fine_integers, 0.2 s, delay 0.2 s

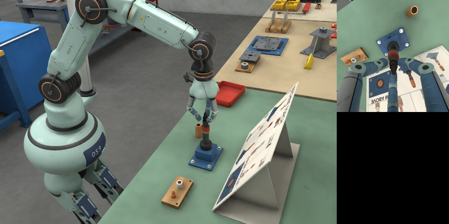R 529 50 188, 0 0 -100, 88 48 0, 23, tips 0 -20 147, 17 10 147, -17 10 146. Base. Camera 802 -795 803, -36 75 -55, 92 38 -9
52850,4991,18802,16027,26976,18,2315,0,-1963,14652,1695,995,14671,-1674,990,14619,0,0,0

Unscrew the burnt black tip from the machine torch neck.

52847,5004,18793,25940,17653,-22,2373,0,-1986,14661,1665,992,14685,-1639,991,14616,0,1,0
